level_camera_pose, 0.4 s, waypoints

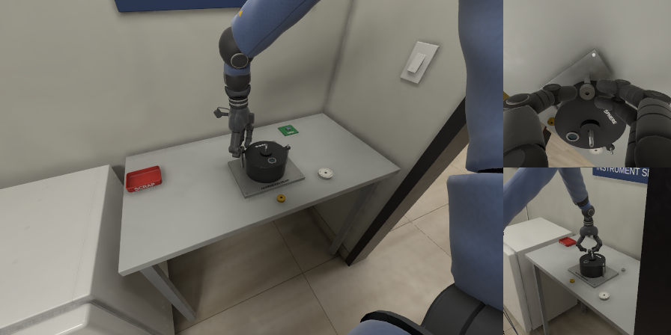R -40 465 601, 1 100 0, 27 0 96, 29, tips 0 -28 158, 15 24 160, -15 24 160. Base. Head -13 43. Camera 569, 0 68 73, 100 0 0
R490616400501600500527500596029t500500500i500500500m500500500 B500500500 E500500

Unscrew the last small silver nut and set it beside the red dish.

R490616400500600500566500576027t500502501i500500501
